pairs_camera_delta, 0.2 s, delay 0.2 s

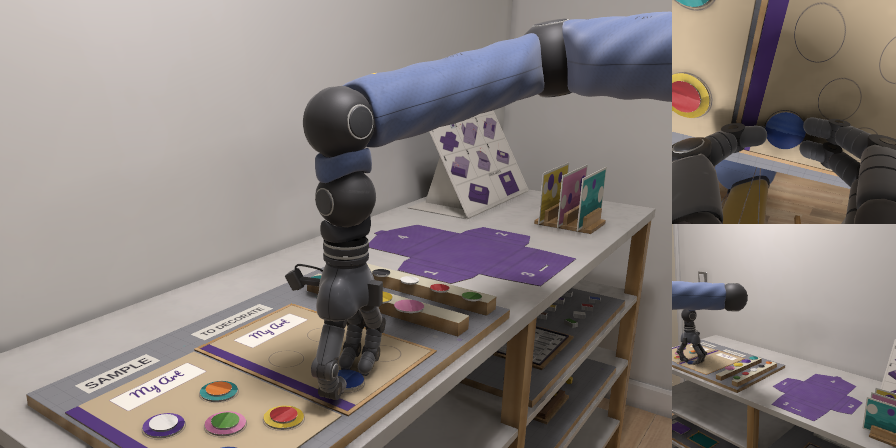R 15 217 928, 1 95 30, 40 -28 87, 40, tips 0 -32 159, 15 32 160, -15 30 160. Base. Camera 495, 0 -96 -28

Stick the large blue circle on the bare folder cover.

position x=+0 y=+2 z=+0 rotation rx=+0.0 ry=+0.0 rz=+0.1 grip=-15 thumb thumb_x=+0 thumb_y=+5 thumb_z=-2 index index_x=+0 index_y=-4 index_z=-2 middle middle_x=+0 middle_y=-4 middle_z=-1
